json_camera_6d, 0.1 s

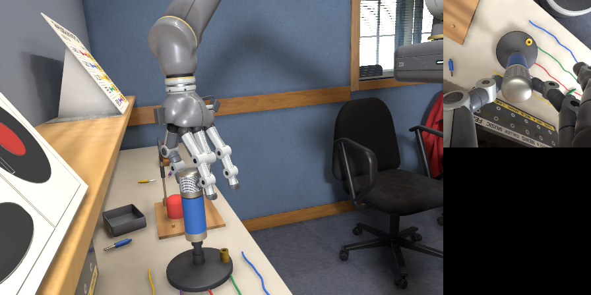R -65 61 657, 8 97 23, 70 11 -70, 40, tips 0 -33 175, 30 95 176, 0 30 177, -30 95 176. Base. Camera 430, -8 -97 -23
{"arm": {"position": [-0.065, 0.061, 0.657], "rotation": [0.708, -0.215, 0.673, 0.702, 0.107, -0.704], "gripper": 0.040, "thumb": [0.000, -0.033, 0.175], "index": [0.030, 0.095, 0.176], "middle": [0.000, 0.030, 0.177], "ring": [-0.030, 0.095, 0.176]}, "base": [0.000, 0.000, 0.000]}

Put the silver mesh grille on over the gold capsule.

{"arm": {"position": [-0.064, 0.063, 0.658], "rotation": [0.708, -0.216, 0.672, 0.702, 0.108, -0.704], "gripper": 0.025, "thumb": [0.000, 0.001, 0.161], "index": [0.030, 0.096, 0.176], "middle": [0.000, -0.020, 0.152], "ring": [-0.030, 0.096, 0.176]}, "base": [0.000, 0.000, 0.000]}
